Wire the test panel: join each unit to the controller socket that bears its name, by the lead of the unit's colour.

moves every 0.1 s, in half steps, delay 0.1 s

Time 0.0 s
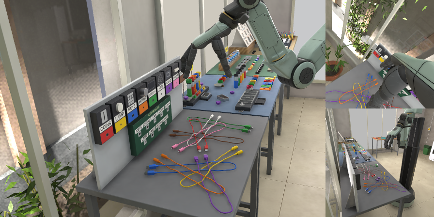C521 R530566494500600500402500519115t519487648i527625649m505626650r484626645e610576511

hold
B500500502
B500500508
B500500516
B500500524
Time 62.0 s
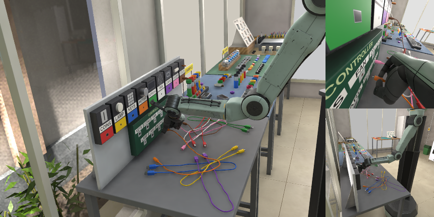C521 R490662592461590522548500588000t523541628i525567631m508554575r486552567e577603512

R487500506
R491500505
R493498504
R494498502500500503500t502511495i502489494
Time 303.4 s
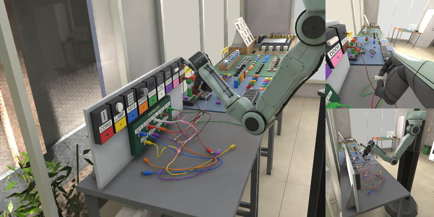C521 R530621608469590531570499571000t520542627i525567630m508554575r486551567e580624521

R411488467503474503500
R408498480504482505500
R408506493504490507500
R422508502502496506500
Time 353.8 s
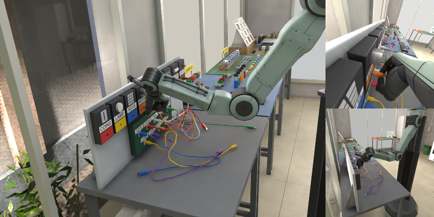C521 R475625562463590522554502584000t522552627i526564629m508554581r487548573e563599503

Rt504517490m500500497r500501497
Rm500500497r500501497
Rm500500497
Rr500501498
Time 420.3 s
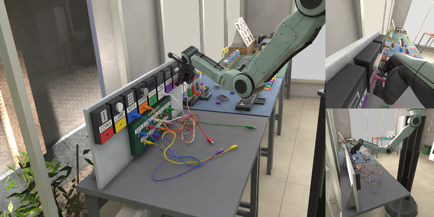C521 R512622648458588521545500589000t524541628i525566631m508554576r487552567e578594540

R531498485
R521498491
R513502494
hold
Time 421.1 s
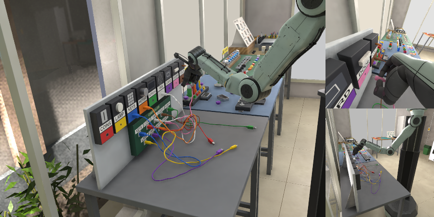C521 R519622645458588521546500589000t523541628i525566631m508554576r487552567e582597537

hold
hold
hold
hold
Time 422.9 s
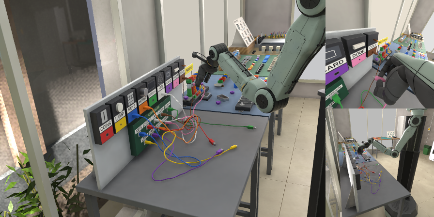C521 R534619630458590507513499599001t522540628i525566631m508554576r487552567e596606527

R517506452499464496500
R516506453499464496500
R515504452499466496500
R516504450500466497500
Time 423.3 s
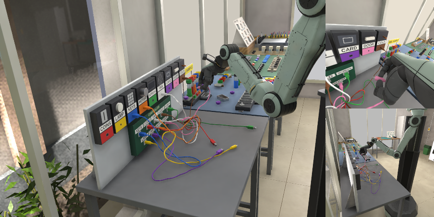C521 R538621617461592494483499599001t522540628i525566631m508554576r487552567e603609521

R513506450500464497500
R509508451500464497500
R500512453499466498500
R493516454499466498500
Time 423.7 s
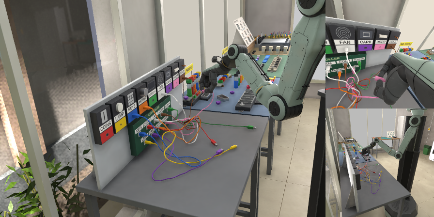C521 R541622605466593485457499590001t522540628i525566631m508554576r487552567e606611517

R486520452499464498500
R483522451499464498500
R483522451500466497500
R482520453502466499500
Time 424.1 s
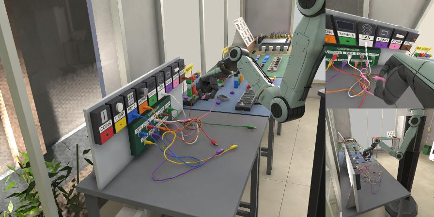C521 R538627594473593477434500575001t522540628i525566631m508554576r487552567e607611515

R482520453500466500500
R483522451499466498500
R483524451502466499500
R481526451500466500500
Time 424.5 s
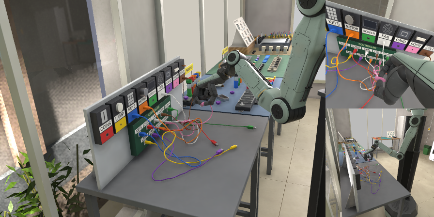C521 R535631585480594472419500558001t522540628i525566631m508554576r487552567e606612514

R479530452500470500500
R476536452500474500500
R475544451500478500500
R473546452500480500500
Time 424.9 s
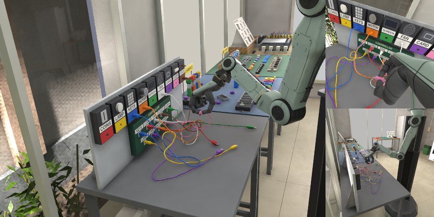C521 R530638574487594469407500538001t522540628i525566631m508554576r487552567e606612512

R475546453498480501500
R476544455498482501500
R479536465500486500500
R487524477500490500500
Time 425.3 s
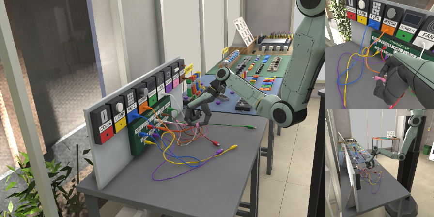C521 R525649563492594467403500523001t522540628i525566631m508554576r487552567e605613509

R493512488500494500500
hold
hold
R502500499
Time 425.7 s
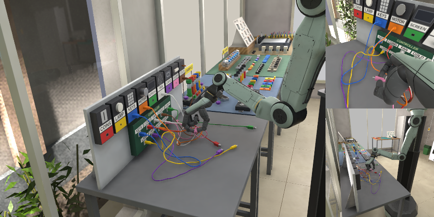C521 R523652560494594467402500518001t522540628i525566631m508554576r487552567e605613508

R500508497498498501500
R501518494496496501500
R501532489493494501500
R500546484491490502500
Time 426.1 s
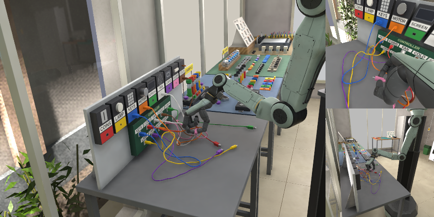C521 R523655559495593464401500516001t522540628i525566631m508554576r487552567e605613508

R500552482488488502500
R502552483488490502500
R503546485491492502500
R502540490493494501500
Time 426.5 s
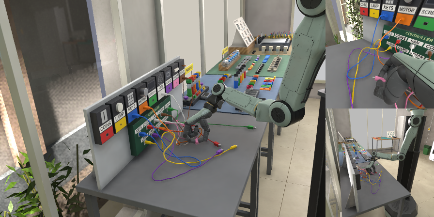C521 R523665555497590457400500508001t522540628i525566631m508554576r487552567e604612510

R501532494
R502524496497500500500
R502518496
R502512499
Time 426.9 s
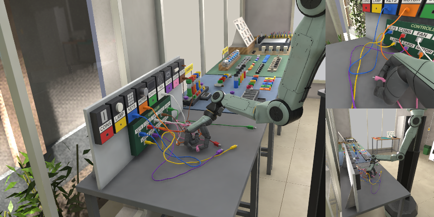C521 R524672553498588453400500505001t522540628i525566631m508554576r487552567e603612512

hold
hold
hold
Rt501508497i502491495
Rt500501500i500499500
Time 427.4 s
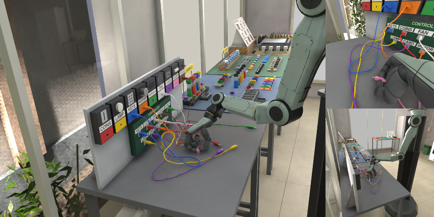C521 R524674553498588453400500506001t522540628i525566631m508554576r487552567e603612512

Rt500499500i500501500
hold
Rt500499500i500500499
Ri500500499
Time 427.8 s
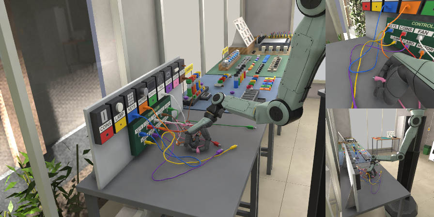C521 R524674553498588453400500506004t522538629i525568632m508554576r487552567e603612512

Rt500495500i499504499m500500501r500500501
Rt500491501i498512499m500499506r500498505
Rt500491500i498512499m500500507r500499506
Rt500496500i499506500m500500507r500499506
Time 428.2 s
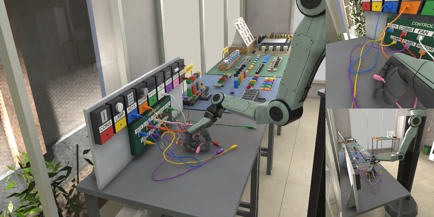C521 R524674553498588453400500506014t522531629i523576630m508554580r487551570e603612512

Rm500499506r500499506
Rt500501500m500499505r500498505
Rt500501500m500499504r500498504
Rt500501500
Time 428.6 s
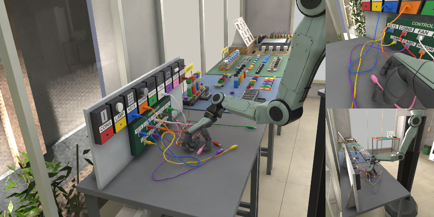C521 R524674553498588453400500506018t522530629i523580630m508553587r487549578e603612512

hold
hold
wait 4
R500498500
R500492500
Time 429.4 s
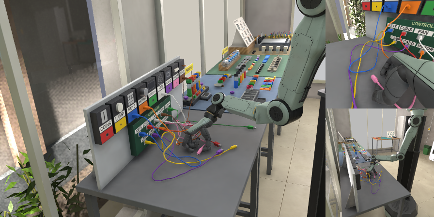C521 R524674553498588453400500506017t522530629i523580630m508552589r487548579e603612512

R500480500t500501500
R501468502503502500500t500502500
R505456503506506501500t500502500
R509446505507510499500t500502500
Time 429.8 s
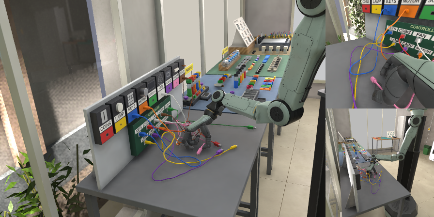C521 R524668553497589455400500507015t522532629i523580630m508552589r487548579e604612509

R514444514512516498500
R519448526513522497500
R528458547513530497500
R536470569513540497500
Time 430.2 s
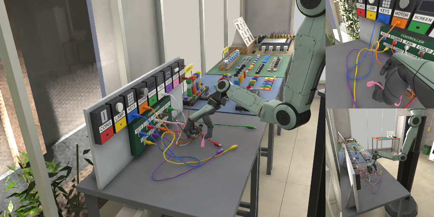C521 R528657558492593464402500522014t522533629i523580630m508552589r487548579e609614504

R541482585512546495500
R542488592512548493500
R536496597512552493500
R527506599511556491500
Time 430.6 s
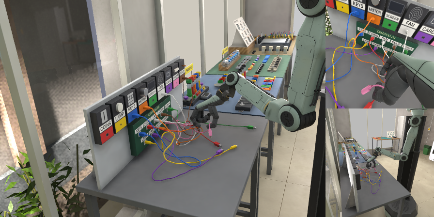C521 R536653578485596477416500555014t522533629i523580630m508552589r487548579e611614503

R519512598510558490500
R512516596508558491500
R508516582508548494500
R503512557506534495500
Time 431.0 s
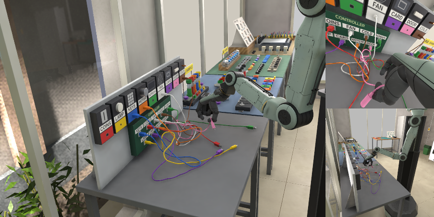C521 R540655600483598489447501585014t522533629i523580630m508552589r487548579e608613508

R500508531505520496500
R499504511503508497500
R501500502502502499500
R500500500
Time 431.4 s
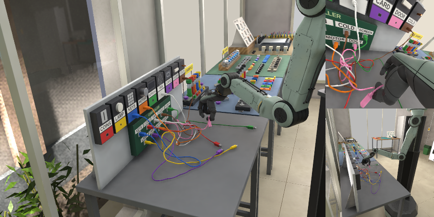C521 R541657606484598493458500591014t522533629i523580630m508552589r487548579e607613509

hold
hold
hold
hold
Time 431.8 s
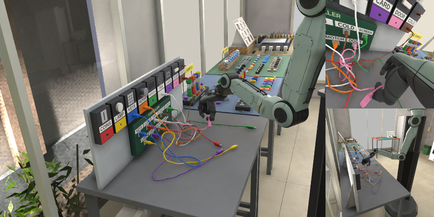C521 R541657606484598493458500591014t522533629i523580630m508552589r487548579e607613509

hold
hold
R498500491500496500500
R495502478500492500500
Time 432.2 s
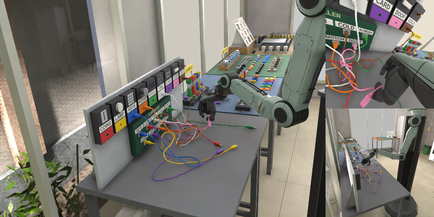C521 R541657606484599493458500591014t522533629i523580630m508552589r487548579e607613509

R492504462500486497500
R489506449500478497500
R486508439502474499500
R485508437502474499500
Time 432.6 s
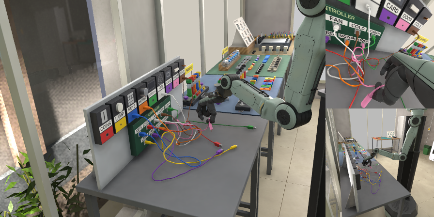C521 R539658598487599492448500586014t522533629i523580630m508552589r487548579e609613505

R485508437500474497500
R482510437500476497500
R480512438503478497500
R479512437503478497500
